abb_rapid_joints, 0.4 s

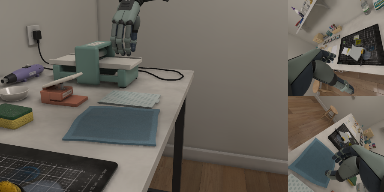R joints 142 20 -45 102 -55 -24 -60, 446 -390 171, -3 -3 -100, 72 69 -4, 33, tips 12 17 104, 18 62 105, 3 62 105, -11 62 102. L joints 138 -14 63 56 71 -25 -19, 558 -69 370, 0 0 -100, -100 0 0, 81, tips 13 10 103, 18 -89 104, 3 -89 105, -11 -90 102. Torso joints 720. Camera 747 209 275, -47 -82 -32, -87 49 1
T_ROB_R: MoveAbsJ [142.1,20.2,-44.8,102.1,-55.1,-24.0,-60.1], vmax, fine, tool0;
T_ROB_R: g_MoveTo 32.5;
T_ROB_R: Set_thumb [12.5,16.9,104.3];
T_ROB_R: Set_index [17.7,61.9,105.5];
T_ROB_R: Set_middle [3.4,62.1,105.4];
T_ROB_R: Set_ring [-10.6,62.2,102.3];
T_ROB_L: MoveAbsJ [138.2,-14.0,63.2,55.7,71.0,-25.3,-18.5], vmax, fine, tool0;
T_ROB_L: g_MoveTo 80.6;
T_ROB_L: Set_thumb [12.6,10.3,103.3];
T_ROB_L: Set_index [17.8,-89.0,104.3];
T_ROB_L: Set_middle [3.4,-89.5,105.3];
T_ROB_L: Set_ring [-10.6,-90.1,102.1];
Set_torso [720.0];

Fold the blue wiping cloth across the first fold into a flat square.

T_ROB_R: MoveAbsJ [143.2,12.7,-42.0,117.5,-47.1,-5.5,-52.0], vmax, fine, tool0;
T_ROB_R: g_MoveTo 32.9;
T_ROB_R: Set_thumb [12.6,16.6,104.3];
T_ROB_R: Set_index [17.6,62.0,105.4];
T_ROB_R: Set_middle [3.4,62.2,105.3];
T_ROB_R: Set_ring [-10.6,62.3,102.3];
T_ROB_L: MoveAbsJ [138.2,-14.2,63.2,55.6,71.0,-25.4,-18.5], vmax, fine, tool0;
